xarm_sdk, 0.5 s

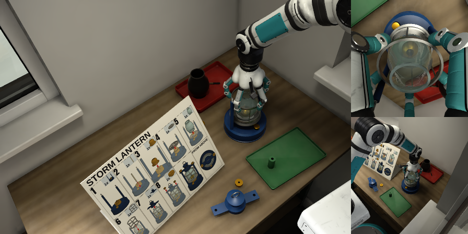R 608 18 166, 0 0 -100, 99 13 0, 101, tips 0 -58 146, 56 -19 147, 35 47 147, -34 47 147, -55 -18 146. Base. Camera 8 520 1065, 58 -22 -78, -49 -86 -12
arm.set_servo_cartesian([607.7, 18.0, 166.4, -179.9, -0.1, 97.3])
arm.set_gripper_position(543)
arm.move_thumb(0.0, -58.5, 146.5)
arm.move_index(55.7, -18.6, 146.6)
arm.move_middle(35.2, 47.2, 146.5)
arm.move_ring(-34.4, 47.0, 146.7)
arm.move_little(-54.6, -18.2, 146.5)
base.move(0.0, 0.0, 0.0)

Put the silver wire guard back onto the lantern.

arm.set_servo_cartesian([606.9, 18.3, 152.9, -180.2, -0.1, 97.3])
arm.set_gripper_position(553)
arm.move_thumb(0.0, -59.6, 146.4)
arm.move_index(56.9, -18.7, 146.7)
arm.move_middle(35.3, 48.3, 146.6)
arm.move_ring(-34.4, 48.1, 146.7)
arm.move_little(-55.7, -18.3, 146.4)
base.move(0.1, 0.0, 0.0)
